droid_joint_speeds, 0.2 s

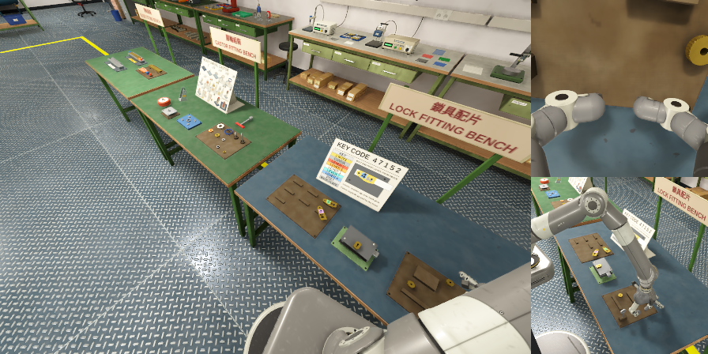R joints 35 55 -14 95 11 38 -61, 466 -407 27, 0 0 -100, 99 -15 0, 25, tips 0 -26 158, 30 125 157, 0 23 160, -30 114 166. Torso joints 928. Base. Camera 6 196 901, 55 33 -77, 51 -86 0

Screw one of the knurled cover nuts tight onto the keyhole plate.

[-0.11, -0.07, -0.04, -0.03, -0.05, 0.12, 0.07, 0.83, 0.000, 0.000, 0.000, 0.000, 0.000, 0.000, 0.000, 0.000, 0.000, 0.000, 0.000, 0.000, -0.001, 0.000, 0.000, 0.00]
